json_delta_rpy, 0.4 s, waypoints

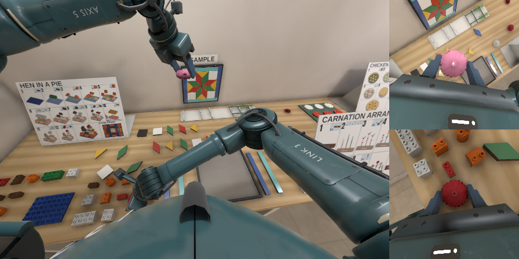R 263 213 18, 7 50 -87, 99 -13 1, 60. L 557 34 354, 40 -30 -87, -61 -80 0, 60. Base. Head 0 46. Camera 110 0 534, 70 0 -72, 0 -100 0

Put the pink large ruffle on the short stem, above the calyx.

{"right": {"position": {"x": 19.0, "y": -27.1, "z": 49.1}, "rotation": {"roll": 0.0, "pitch": 0.5, "yaw": -3.4}, "grip": 0.46}, "left": {"position": {"x": 51.6, "y": 0.6, "z": 0.2}, "grip": 0.46}, "base": {"forward": 0.0, "left": -0.2, "turn_left": 0.0}}
